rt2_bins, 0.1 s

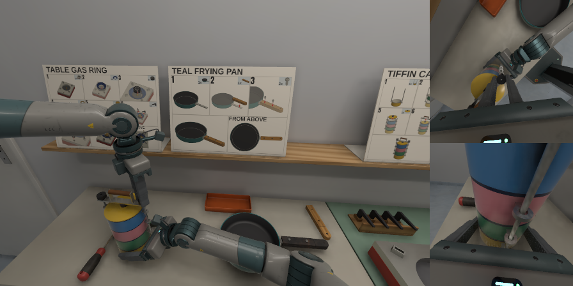R 538 344 26, 16 85 -49, 98 -19 0, 115. L 533 270 246, 0 0 -100, -67 -74 0, 25. Base. Head 5 28. Camera 146 11 663, 88 8 -47, 9 -100 0

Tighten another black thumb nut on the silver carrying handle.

0 128 128 128 128 128 128 47 128 128 128 128 128 102 255 128 128 128 128 128
